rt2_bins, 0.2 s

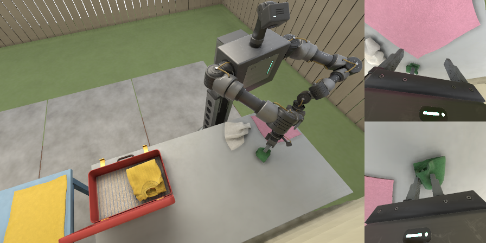R 421 -27 48, 11 -28 -95, 35 -89 30, 27. L 361 186 111, 16 -34 -93, 91 42 0, 104. Base. Camera 626 -744 1146, -51 26 -82, 49 87 -3

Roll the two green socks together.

0 125 134 131 139 131 127 184 128 128 128 128 128 128 14 128 128 128
